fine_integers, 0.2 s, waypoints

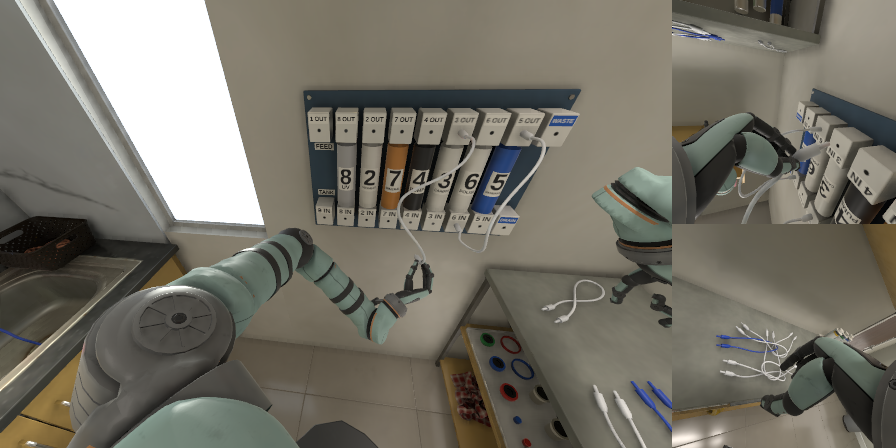R 554 -191 1164, 4 0 -100, -14 -99 0, 27, tips 13 12 104, 13 66 106, 6 37 62. L 540 156 1044, 75 32 58, -46 88 10, 2, tips 13 -30 105, 18 -46 106, 4 -43 106. Base. Head 40 36. Camera 75 57 1509, 60 52 -61, 64 -77 -2
55394,-19074,116449,31329,-2129,565,2692,1305,1209,10431,1290,6647,10555,557,3675,6183,54013,15644,104402,-1344,9501,4950,230,1280,-2963,10545,1826,-4618,10577,383,-4288,10600,0,0,0,6985,6285

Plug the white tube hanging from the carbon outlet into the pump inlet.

55380,-19052,116457,31326,-2130,560,2742,1292,1207,10426,1294,6640,10558,559,3676,6195,54380,16802,105037,-338,7579,5474,0,1375,-4048,10242,1763,-4038,10378,396,-3904,10402,-4,1,0,6985,6314
